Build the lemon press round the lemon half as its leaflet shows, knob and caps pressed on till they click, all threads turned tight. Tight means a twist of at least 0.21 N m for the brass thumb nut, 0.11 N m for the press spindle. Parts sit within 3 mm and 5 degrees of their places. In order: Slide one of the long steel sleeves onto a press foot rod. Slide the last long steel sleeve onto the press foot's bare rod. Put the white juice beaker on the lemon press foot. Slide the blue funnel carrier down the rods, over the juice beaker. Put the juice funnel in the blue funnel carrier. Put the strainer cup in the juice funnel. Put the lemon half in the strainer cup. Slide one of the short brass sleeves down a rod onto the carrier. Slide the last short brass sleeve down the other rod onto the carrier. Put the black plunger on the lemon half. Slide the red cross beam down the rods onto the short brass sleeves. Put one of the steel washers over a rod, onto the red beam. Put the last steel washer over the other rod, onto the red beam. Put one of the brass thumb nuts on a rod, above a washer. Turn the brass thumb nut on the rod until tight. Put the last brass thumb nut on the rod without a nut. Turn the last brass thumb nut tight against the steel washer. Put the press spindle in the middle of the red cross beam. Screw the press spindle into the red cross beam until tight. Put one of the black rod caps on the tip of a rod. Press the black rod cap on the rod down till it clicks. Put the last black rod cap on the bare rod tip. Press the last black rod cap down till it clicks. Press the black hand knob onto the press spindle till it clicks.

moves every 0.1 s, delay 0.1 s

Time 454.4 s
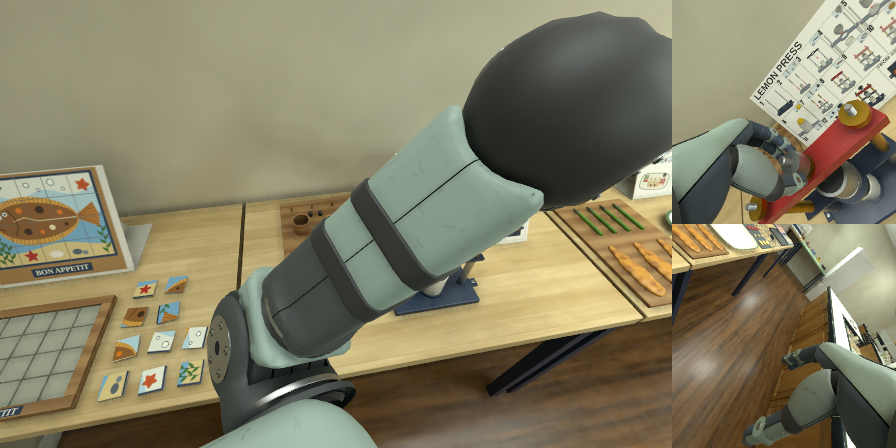C547 R611594222500600500600500500081t513492603i520586605m505588606r491534555e555510172 L562607356499600500497500400020t513479605i520445606m504447605r491464547e525517287 E565546

L500501501500548499500
L500501500500549499500
L500500500500549500500
L500500500500548500500
L501500499500548500500
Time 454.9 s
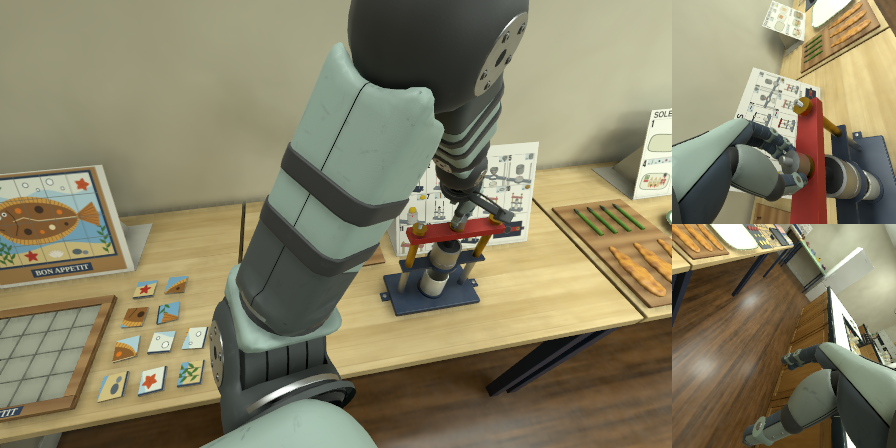C547 R611594222500600500600500500081t513492603i520586605m505588606r491534555e556510172 L563607356500600500418500443020t513478605i520445606m504447605r491464547e509511303 E565546

L501500499500549500500
L500500499500550500500
L500500498500550500500
L500500498500549500500
L500500497500548500500
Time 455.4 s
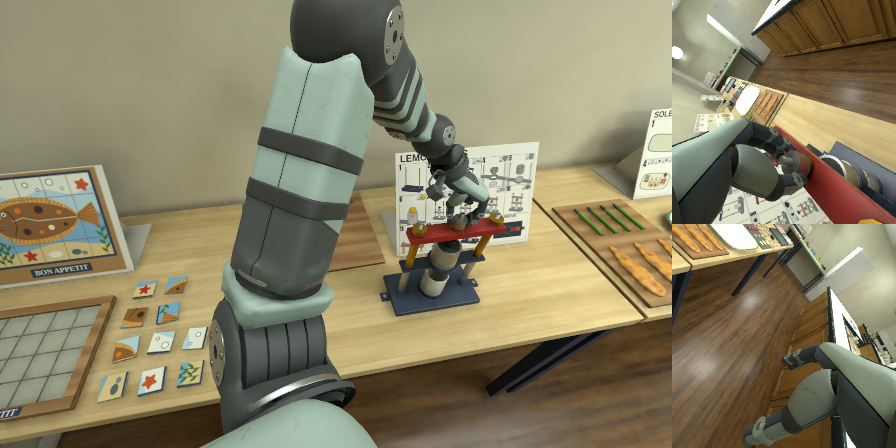C547 R611594222500600500600500500081t513492603i520586605m505588606r491534555e556510172 L563607355500600500403500525020t513478605i520444606m504447605r491464547e501520324 E565546

L500500497500548500500
L499500497500549500500
L499500496500549500500
L499500497500544500500
L498500498500536501500
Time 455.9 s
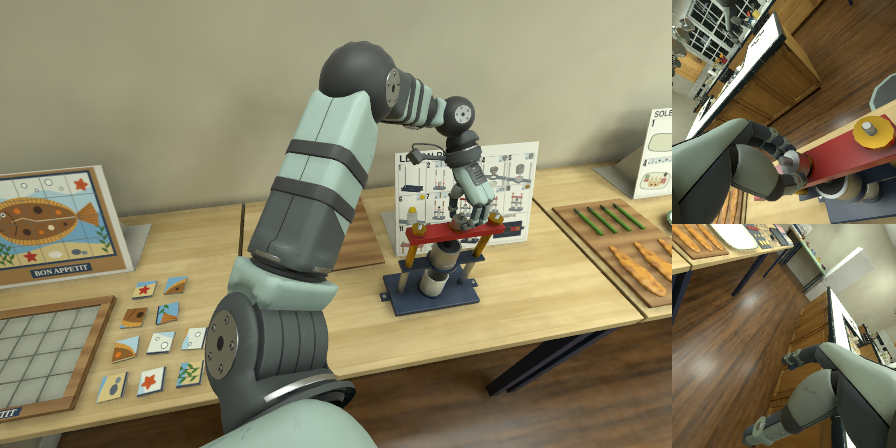C547 R611594222500600500600500500081t513492603i520586605m505588606r491534555e555510172 L563607355501600500467500594020t513478605i520444606m504447605r491464547e506539339 E565546

L498500498500527501500
L498500498500517500500t501480493
L498500498500509500500
hold
hold
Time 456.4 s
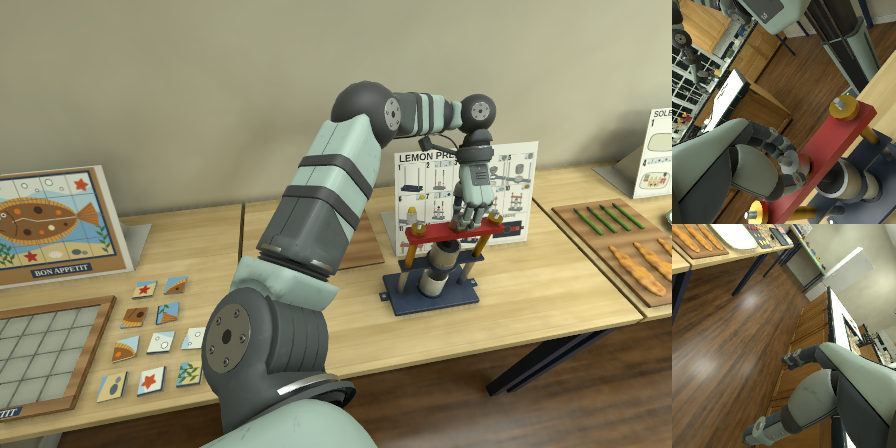C547 R611594222500600500600500500081t513492603i520586605m505588606r491534555e555510172 L563607355501600500490500600020t512478604i520444606m504446605r491464547e508547343 E565546

Lt502485496i499509497m500507497
L498500498500499501500t501495499i500503499m500503499
L498500498500498501500t500501500i500499500m500499500
L498500498500495501500
L498500498500489501500t500501500i500499500
L499500498500482500500t501501500i500499500m500499500
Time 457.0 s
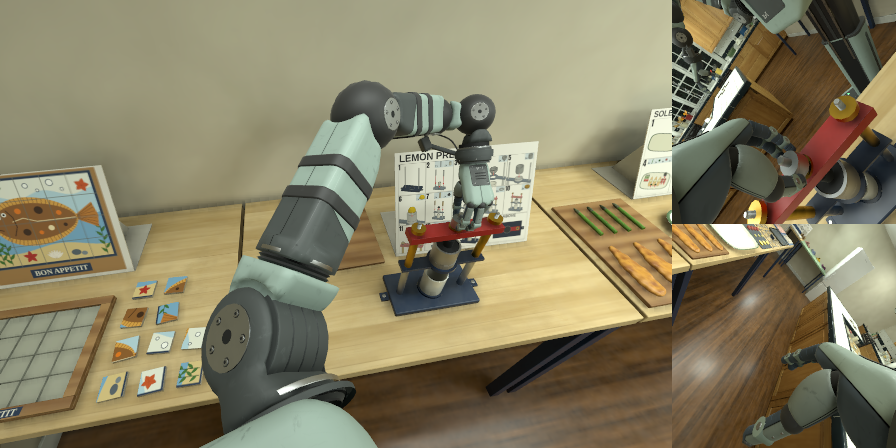C547 R611594222500600500600500500081t513492603i520586605m505588606r491534555e555510172 L563607355500600500482500598024t511479604i520442606m504444606r491464547e507546342 E565546

L500499498500472500500t501503500i500497500m500498500
L501499498500462500500t501506500i499493500m500493500r500501502e492465481
L501499498500454500500t501508500i499492500m501489499r500501504
L499498499501451500500m501492500
L499498499501451500500r501501505
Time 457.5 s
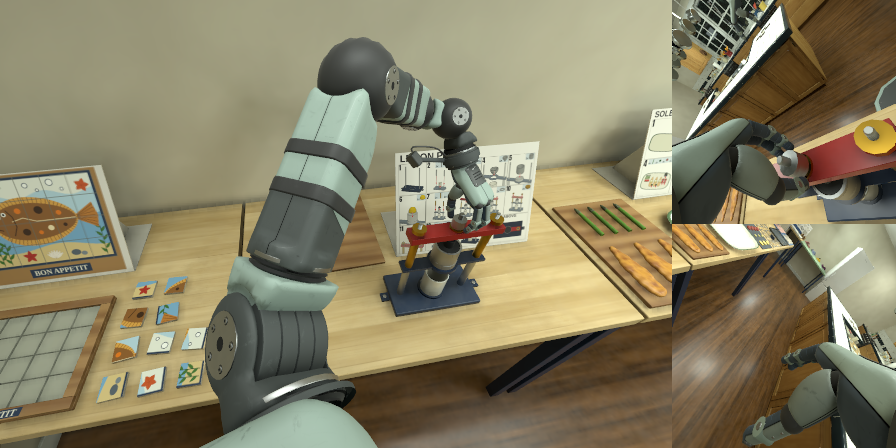C547 R611594222500600500600500500081t513492603i520586605m505588606r491534555e555510172 L563608355500600499427500568038t512486604i520435606m504435605r491465549e503527331 E565546

L499499499501451500500t500501500r501501504
L499499500501451500500m500501500r500501504
L500499500500451500500
L500499500500452500500
L499499499501452500500r500500501
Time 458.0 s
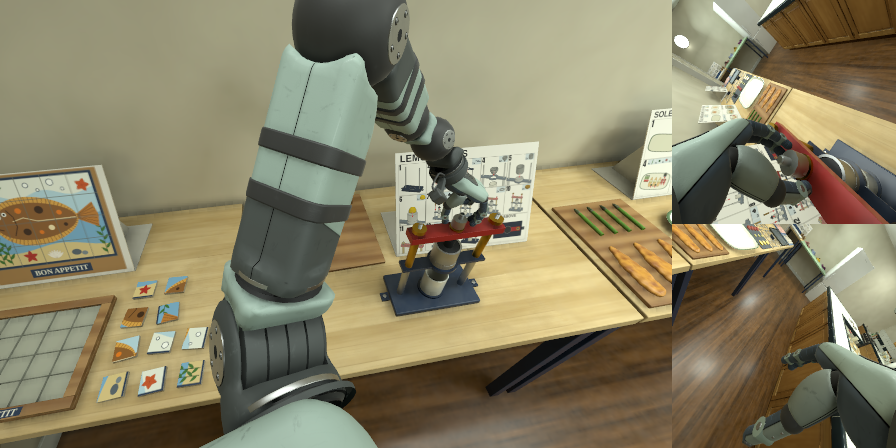C547 R611594222500600500600500500081t513492603i520586605m505588606r491534555e556510172 L563608356499600499402499480042t512488604i519433606m505434606r491466555e503514313 E565546

L499499499501451500500
L499499499501451500500
L499499498500452500500
L499500499500451500500
L499500500501451500500
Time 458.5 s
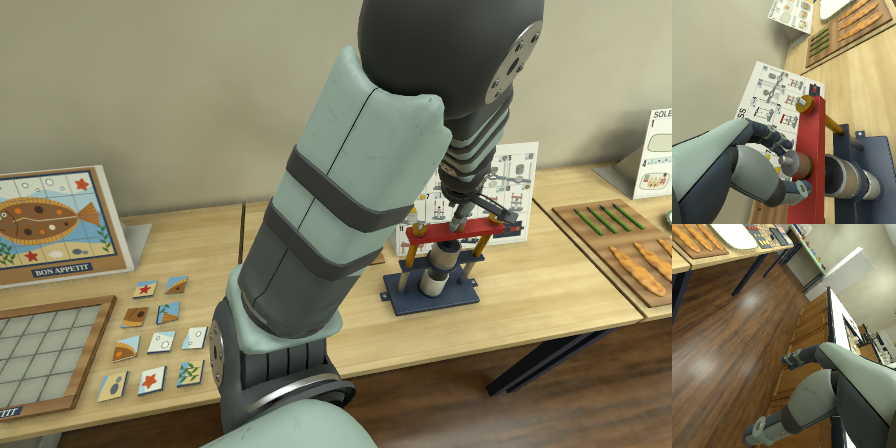C547 R611594222500600500600500500081t513492603i520586605m505588606r491534555e555510173 L562608356499600500466499406041t512488604i519433606m505434606r491466556e518514292 E565546

L499500499501451500500
L499499499500450500500
L499499499500451500500
L499500499500451500500
L499500499500452500500
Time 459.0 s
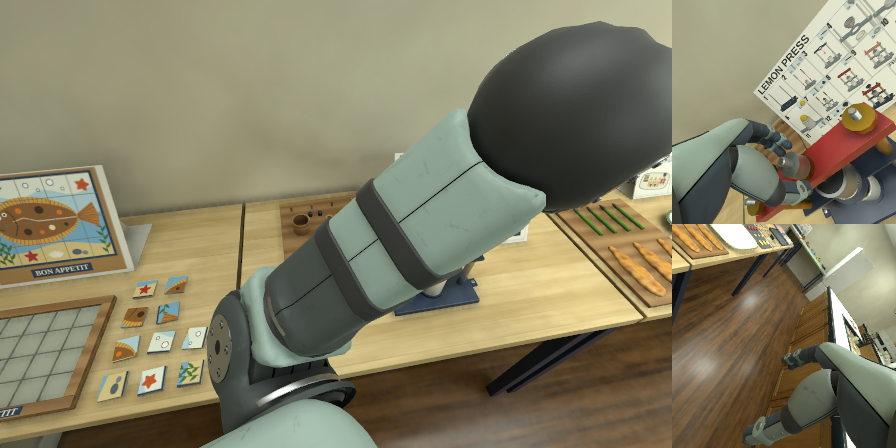C547 R611594222500600500600500500081t513492603i520586605m505588606r491534555e555510172 L562607356500600500549500413041t512488604i519433606m505434606r491466556e532524290 E565546

L498500499500457500500
L498500499500464500500t500498500i500502500m500502500
L498500499500474500500t500495500i500505500m500506500
L498500499500483501500
L498499499500490501500t500495500i500506500m500506500
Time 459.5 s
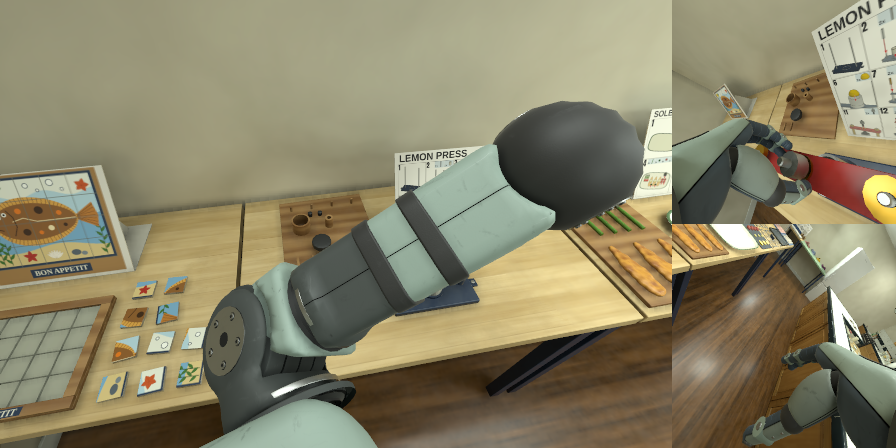C547 R611594222500600500600500500081t513492603i520586605m505588606r491534555e555510172 L562608355500600500594500466034t512484605i519437606m505438606r491466556e540535296 E565546

L499499499500496500500t500496500i500506500m500506500
Lt500496500i500506500m500506500
L498500500500501500500t500496500i500506500m500506500
L498500500500504500500t500496500i500507500m500506500
L499500500500509500500t500499500i500503500m500501500
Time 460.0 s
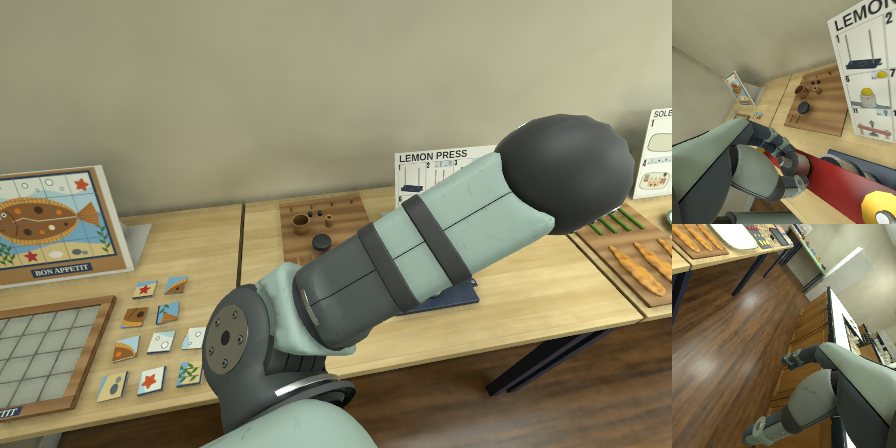C547 R611594222500600500600500500081t513492603i520586605m505588606r491534555e555510172 L562608355500600500594500467023t513481605i520444606m505446606r491466556e540535296 E565546

L499500500500520500500t501491498i500504498m500503498r500500499
L499500500500531500500t501483495i499507497m500507496r500500497
L499500500499541499500t502478493i499510496m500509495
L498499501499548499500m500509496e479474483
L498499501500551499500i499511497m500510496r500500498
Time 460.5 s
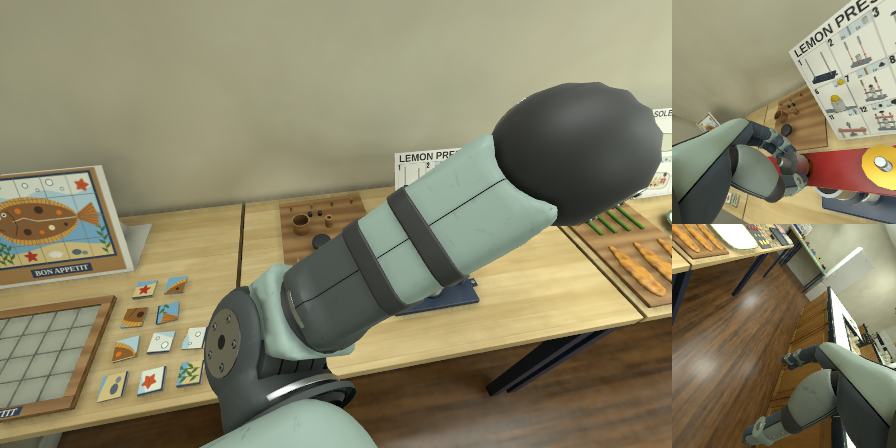C547 R611594222500600500600500500081t513492603i520586605m505588606r491534555e555510172 L562608356500600499556500417021t513479604i520445605m505446605r491466553e532524289 E565546

L499499501500552499500r500500498
L499499501500552500500t501480494r500500498
L499499501500552500500
L499499501500552499500r500500498
L499499500500552499500
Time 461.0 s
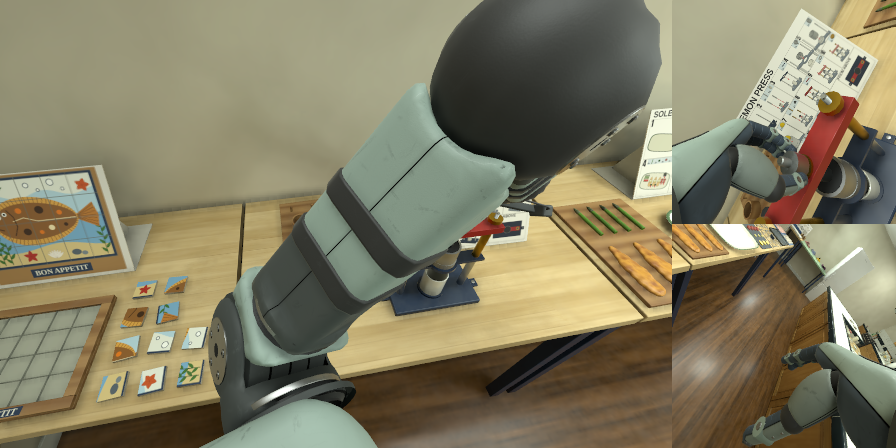C547 R611594222500600500600500500081t513492603i520586605m505588606r491534555e555510172 L562608356499600500469500405021t513479604i521445606m505446605r491466551e517513293 E565546

L499499500500552500500
L500499500500552500500r500499498
L500499500500552500500
L500499499500552500500
L500499499500553500500
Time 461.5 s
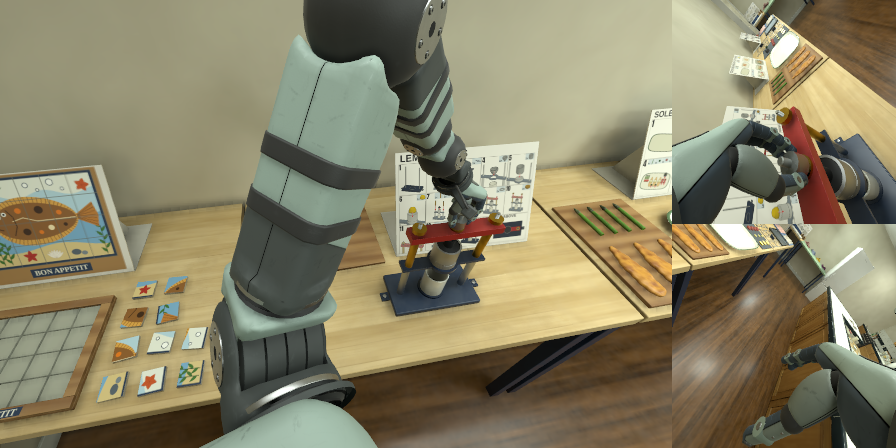C547 R611594222500600500600500500081t513492603i520586605m505588606r491534555e556510172 L563608355500600500401500485021t513479604i521445606m505446605r491465548e502515316 E565546

L500499499500553500500r500499499
L500499498500552500500
L500499498500552500500
L499499497499553500500
L499499497499551500500
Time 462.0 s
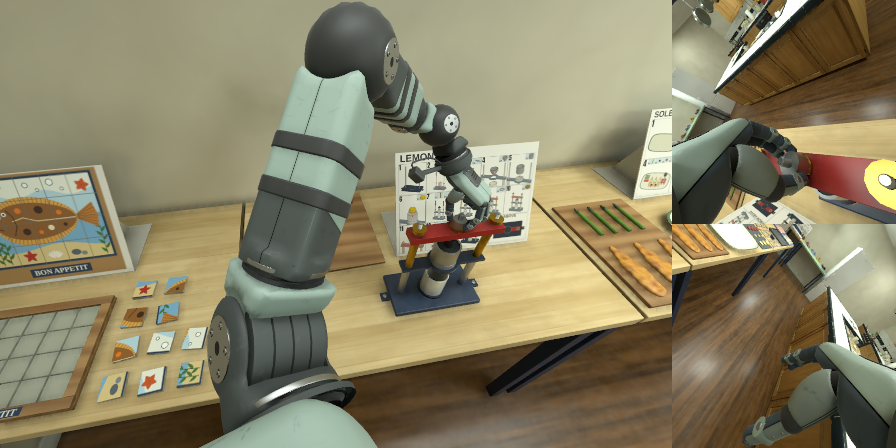C547 R611594222500600500600500500081t513492603i520586605m505588606r491534555e555510172 L564608355500600500428500569021t514479604i521445606m505446605r491464547e504532335 E565546

L499499498500544500500
L498499498501535500500
L498499499501523500500
L498499499500514501500
hold
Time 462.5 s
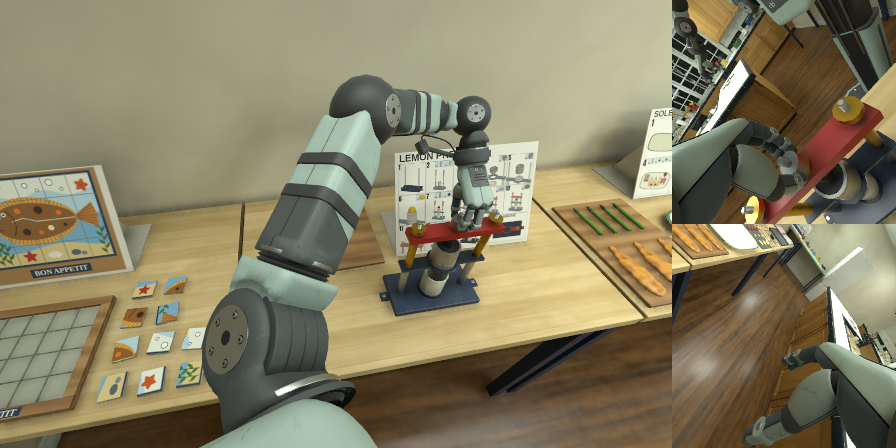C547 R611594222500600500600500500081t513492603i520586605m505588606r491534555e555510172 L563608355500600500489500599021t513479604i521445606m505446605r491464547e508547343 E565546

L499499499500501500500
hold
Li497512496
L499499499500499501500t500485496i498509497m500508497
Lt500495499i499503499m500503499
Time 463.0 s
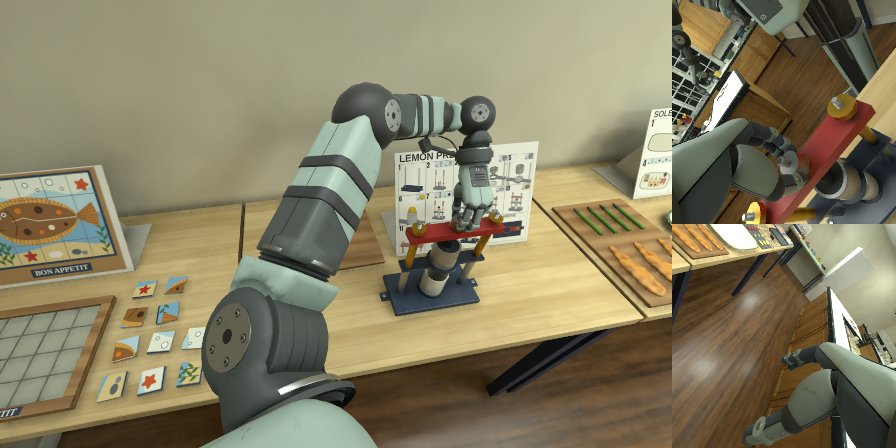C547 R611594222500600500600500500081t513492603i520586605m505588606r491534555e555510172 L563608355501600500490500600021t513478604i520445606m505445605r491464547e508548343 E565546

Lt500501500i501500500m500499500
L499499498500497501500i501500500
L499499498500495501500t500501500i501500500
L499499498500489500500t500501500i500499500m500500499
L499499498500482500500t500503500i499497500m500498500
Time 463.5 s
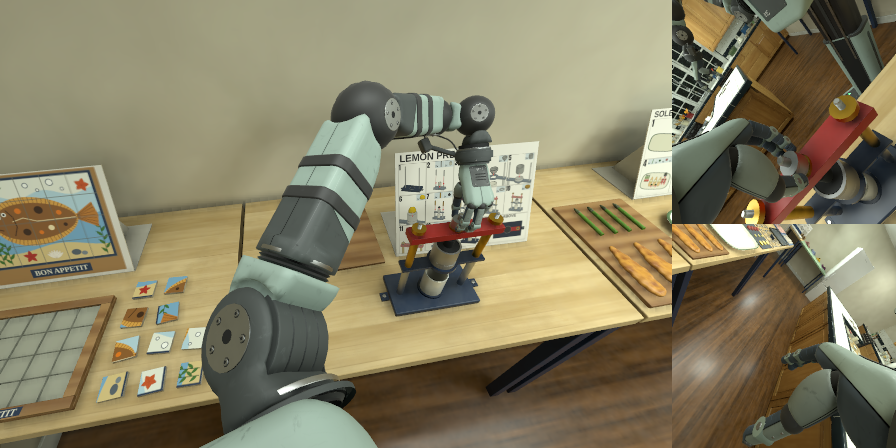C547 R611594222500600500600500500081t513492603i520586605m505588606r491534555e555510172 L563608355500600500482500598025t513480604i522443606m505443606r491464547e508546342 E565546

L500499498500472500500t500506500i499492500m500493500r500501502
L500499498500461500500t500508500i499491499m500489499r500502505
L500499498501454500500t500506500m500492499r500502506
L499499499501451500500t500503500i500497500m500496500r500501505e490461472
L499498500501451500500r500500504
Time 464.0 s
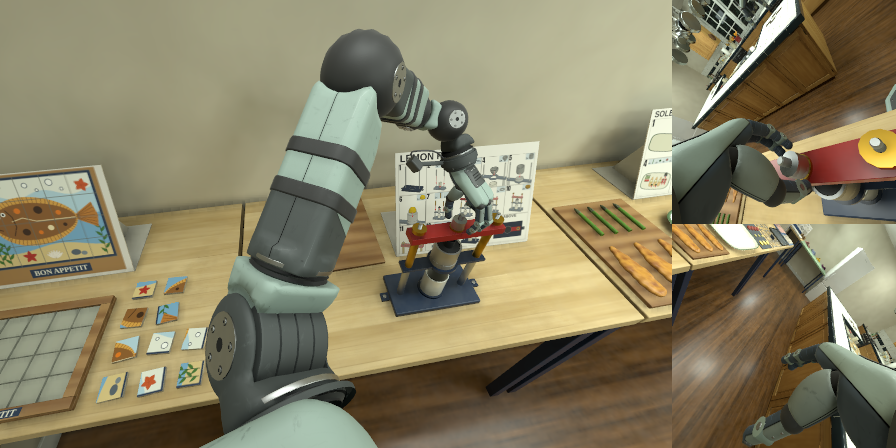C547 R611594222500600500600500500081t513492603i520586605m505588606r491534555e555510172 L563608355500600500420500560042t513488605i520433605m505433605r491466552e504527331 E565546

L499499500501451500500
L499499500501450499500m500501500r500500502
L499499500501450499500
L499499499500451500500
L500499498500451500500
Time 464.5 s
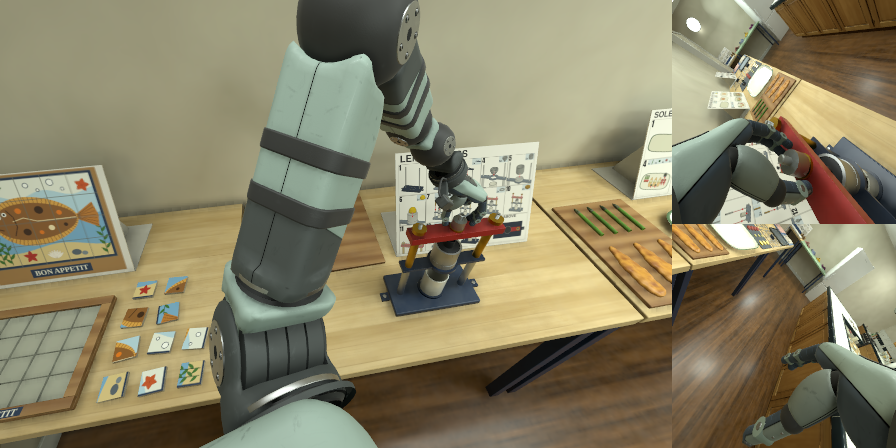C547 R611594222500600500600500500081t513492603i520586605m505588606r491534555e556510172 L563609356500600500405499468042t513488604i520433606m505434605r491466555e504514312 E565546

L500499499501450500500
L499499499501451500500
L499499499500457500500
L499500499500463500500t500498500i499503500m500502500
L499500500500472500500t500495500i499506500m500505500
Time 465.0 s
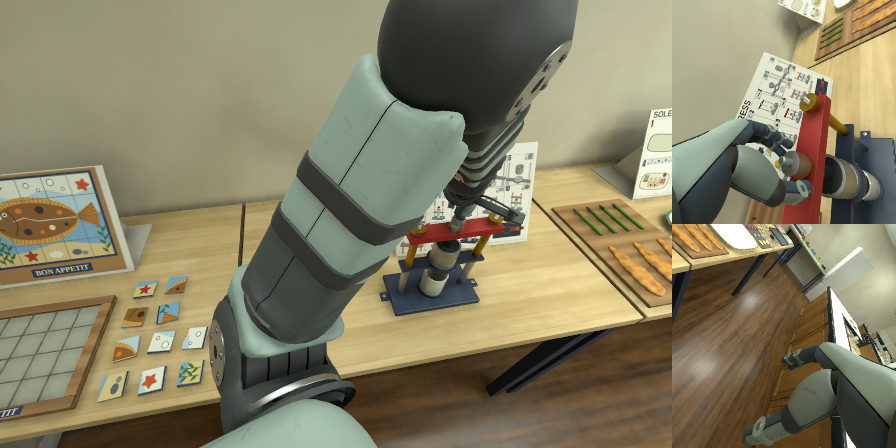C547 R611594222500600500600500500081t513492603i520586605m505588606r491534555e555510173 L562608356500600500462500407041t513488605i520434606m505434605r491466555e518514292 E565546

L499499500500482499500i500506500m500505500
L499500499500490500500t500495500i500507499m500505500
L499500499500495500500t500496500i500507500m500505500
Lt500496500i500506500m500505500
L499499500500501500500t500496500i500505500m500505500
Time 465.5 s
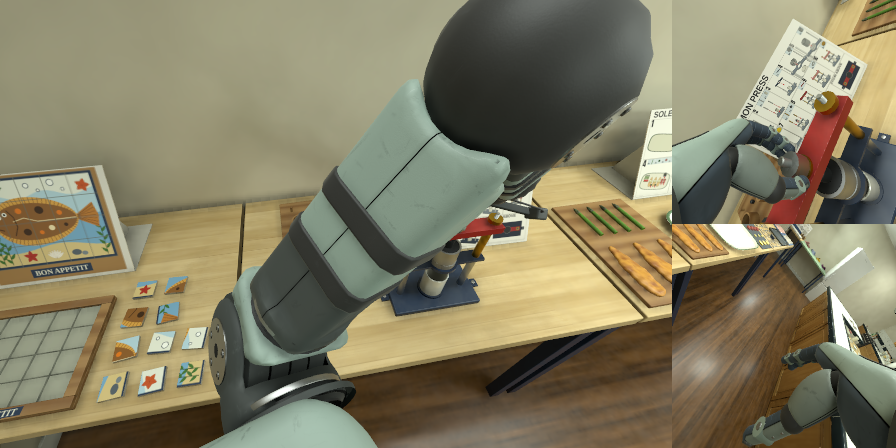C547 R611594222500600500600500500081t513492603i520586605m505588606r491534555e555510172 L562608356500600500481500402026t513481605i520443606m505442605r491466555e522515289 E565546

L499499500500505500500t500495500i500502500m500505500
L499499500500510500500t499500500m500505500
L499500500500519500500m500503500
L499500500500530500500t500489497i499507498m500504498r500500499
L499500499499542500500t501479494i499511496m500507496r500500497e476494530
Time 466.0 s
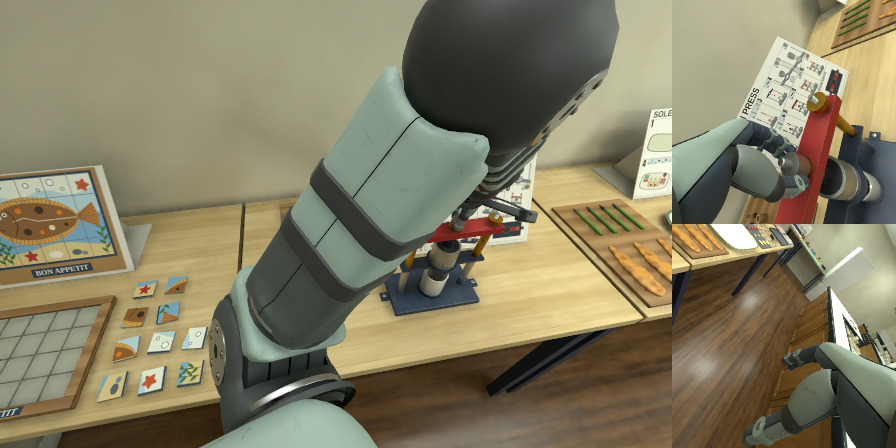C547 R611594222500600500600500500081t513492603i520586605m505588606r491534555e555510172 L562608356499600500453500412023t513481605i520445606m505446606r491466555e516513294 E565546

L499500499499550500500
L500499499500552499500i498511497m500507497
L500499499500551499500t502480494i498512497m499509497r500500498
L500499499501544500500t503477493i497513496m499510496r500500498
L500499499501536500500t503476492i498514495r500500498
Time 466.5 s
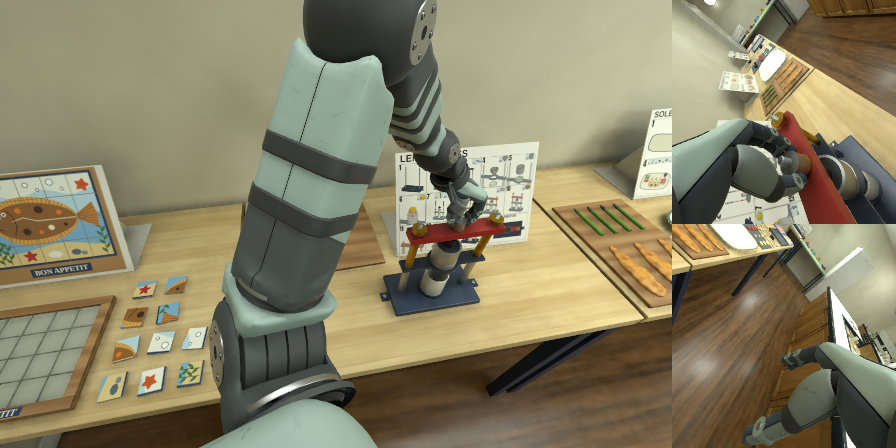C547 R611594222501600500600499500081t513492603i520586605m505588606r491534555e556510172 L563608355500600500401500485020t513479604i520445606m505447605r491466551e504515315 E565546

L499499499500527500500t502475492i498515495m500510496r500500498
L499499499500520500500t502475491i498515495r500499498
L499499498500517500500r500499498
L499499498500517500500
L499499498500517500500
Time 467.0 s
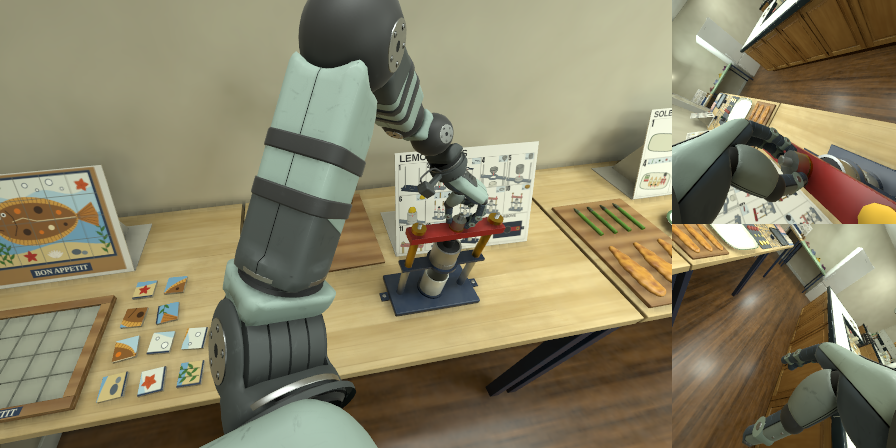C547 R611594222500600500600500500081t513492603i520586605m505588606r491534555e555510172 L563608355500600500405500530020t513478604i521445606m505447605r491465549e502521324 E565546

L499499498500517500500r500499498
L499499498500517500500
L499499498500517501500
L499499498500517501500
L498499498500517500500
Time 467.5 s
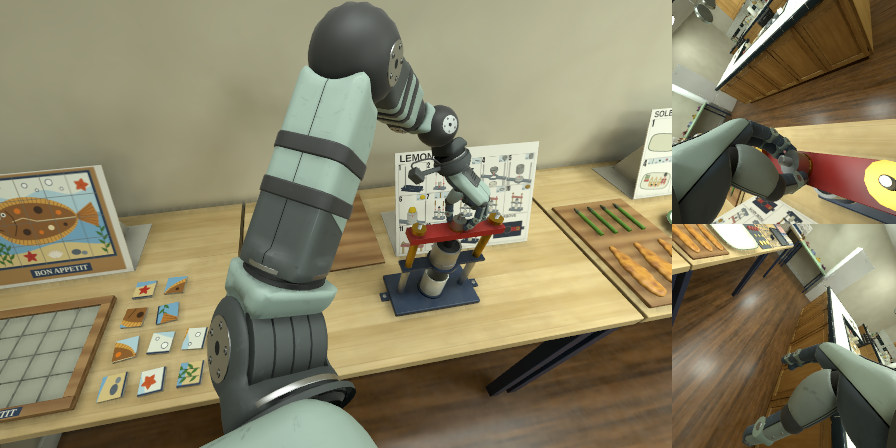C547 R611594222500600500600500500081t513492603i520586605m505588606r491534555e555510172 L563608355500600500417500556020t515478604i520445606m505447605r491464547e503526330 E565546

L498499498500517500500
L498499497500517500500t498476491r500499500
L498499497500514500500
L498499497500511500500
hold
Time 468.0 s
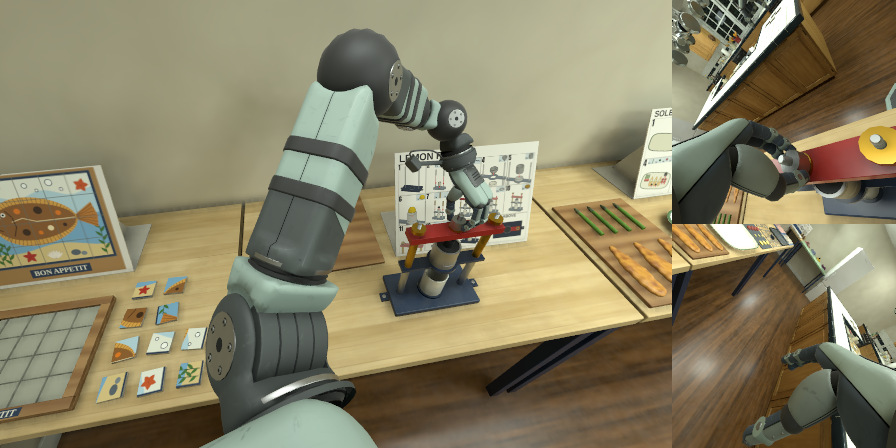C547 R611594222500600500600500500081t513492603i520586605m505588606r491534555e555510171 L563608355500600500437500577020t516478604i520444606m505447605r491463547e505532334 E565546

L498499498500502500500
Lt496476491
hold
L497499498500501501500
L497499498500506501500t495476491
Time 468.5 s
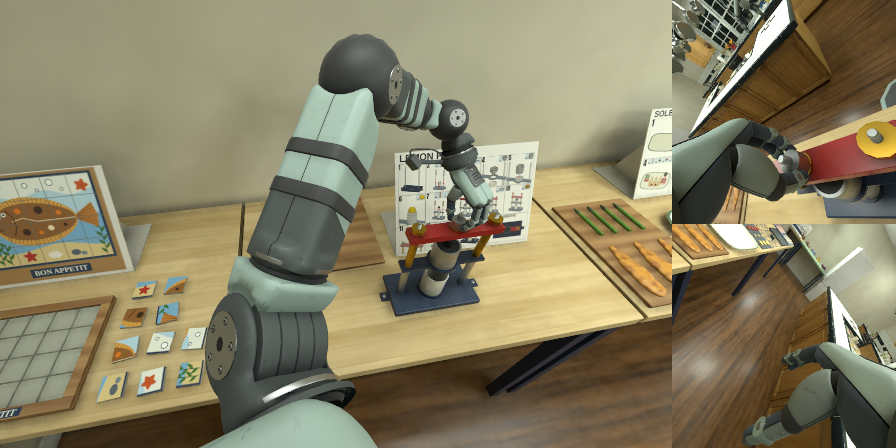C547 R611594222500600500600500500081t513492603i520586605m505588606r491534555e555510172 L563608355500600500439500579020t516478604i520444606m504447605r491463547e505533335 E565546

L498499498500511500500
L498499497500512500500
L497499497500511501500
L497499498500507501500t494476491i498517494
L497499497500503500500
